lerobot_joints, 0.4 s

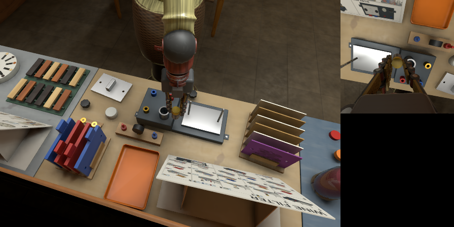R joints -16 23 28 88 1 39 3, 603 168 161, 1 2 -100, 21 -98 -1, 28. Torso joints 285. Base. Camera 983 227 785, -49 -10 -87, -23 97 2
{"j1.pos": -15.9, "j2.pos": 22.8, "j3.pos": 28.3, "j4.pos": 88.4, "j5.pos": 1.2, "j6.pos": 39.3, "j7.pos": 3.0, "grip.pos": 21, "t1.pos": 284.8, "forward.pos": 0.0, "left.pos": 0.0, "turn_left.pos": 0.0}

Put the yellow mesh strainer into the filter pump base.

{"j1.pos": -12.0, "j2.pos": 18.4, "j3.pos": 29.5, "j4.pos": 93.2, "j5.pos": 0.7, "j6.pos": 38.4, "j7.pos": -1.1, "grip.pos": 20, "t1.pos": 284.7, "forward.pos": 0.0, "left.pos": 0.0, "turn_left.pos": 0.0}
